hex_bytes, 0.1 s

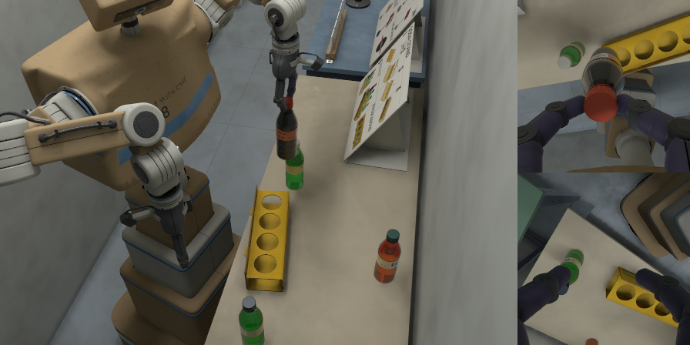R -194 821 602, 0 100 0, -32 0 95, 57, tips 0 -37 146, 0 36 147. L 30 757 971, 0 100 0, -38 0 -92, 21, tips 0 17 145, 0 -21 146. Base. Camera 1916, -3 72 70, 100 5 0

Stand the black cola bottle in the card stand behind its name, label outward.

8008008008008008008BE8008008008008008007DB8A080180D800A61F22800800800800800800800800800
